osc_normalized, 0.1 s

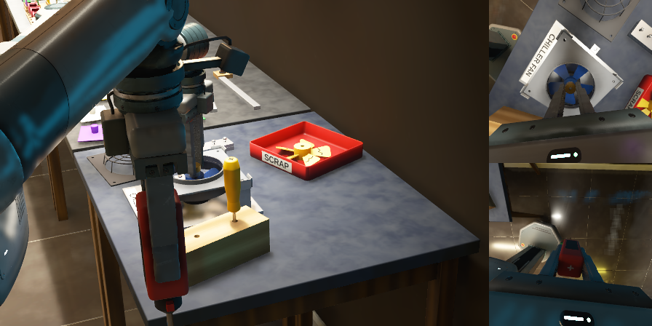R 367 -332 357, 1 0 -100, 17 -99 0, 42. L 383 466 87, 0 0 -100, 45 89 0, 26. Base. Camera 422 -1021 777, 4 91 -42, 100 -6 -3

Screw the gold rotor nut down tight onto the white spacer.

[0.000, 0.000, 0.000, 0.000, 0.000, 0.000, 0.51, -0.001, 0.002, -0.001, 0.001, 0.001, -0.003, 0.43, 0.000, 0.000, 0.000]
